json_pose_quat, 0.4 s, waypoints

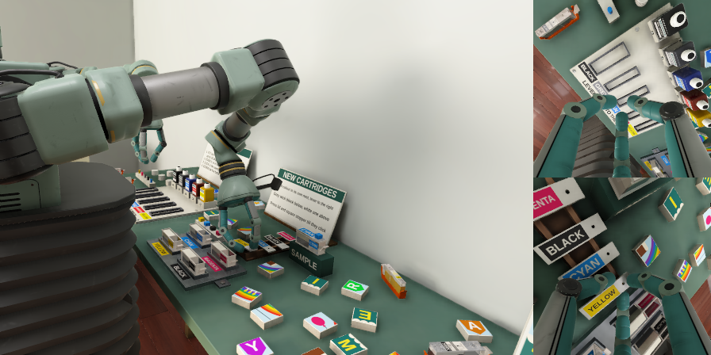R 459 -102 34, 0 -50 -87, -87 -43 25, 20, tips 0 -19 146, 13 8 145, -16 11 146. L 396 383 129, 0 0 -100, 100 -2 0, 17, tips 0 16 147, 14 -8 147, -14 -9 146. Base. Camera 42 -746 390, 56 79 -26, 82 -56 5
{"right": {"position": [0.459, -0.102, 0.034], "rotation": [0.226, 0.836, -0.483, 0.129], "gripper": 0.020, "thumb": [0.000, -0.019, 0.146], "index": [0.013, 0.008, 0.145], "middle": [-0.016, 0.011, 0.146]}, "left": {"position": [0.396, 0.383, 0.129], "rotation": [0.001, 0.713, 0.702, 0.000], "gripper": 0.017, "thumb": [0.000, 0.016, 0.147], "index": [0.014, -0.008, 0.147], "middle": [-0.014, -0.009, 0.146]}, "base": [0.000, 0.000, 0.000]}

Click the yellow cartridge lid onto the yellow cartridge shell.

{"right": {"position": [0.459, -0.102, 0.052], "rotation": [0.223, 0.835, -0.488, 0.125], "gripper": 0.016, "thumb": [0.000, -0.017, 0.146], "middle": [-0.014, 0.007, 0.145]}, "left": {"position": [0.395, 0.382, 0.129], "index": [0.014, -0.008, 0.146], "middle": [-0.014, -0.008, 0.146]}}
